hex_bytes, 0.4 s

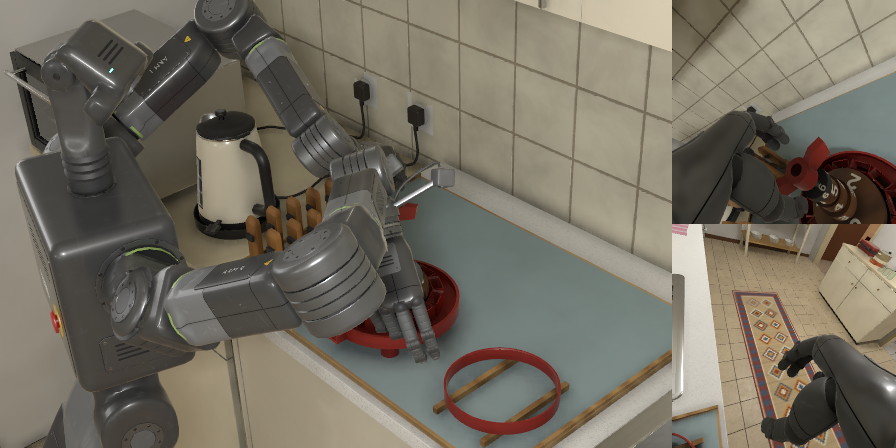R 56 910 1157, 28 96 0, 1 0 -100, 59, tips 15 10 125, 23 84 125, 6 83 126, -10 40 66, -22 39 59. L 16 934 1543, 11 98 19, -49 22 -84, 66, tips 15 -6 124, 24 -87 125, 6 -87 125, -10 -40 66, -21 -39 59. Base. Camera 1186, -4 53 84, 100 7 0

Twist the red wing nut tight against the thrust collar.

7FE7FF7FE8008008006408008008008008008008008008008008008008008008006B66528448D080382D505800800800800800800800800800800800800800800800800800800
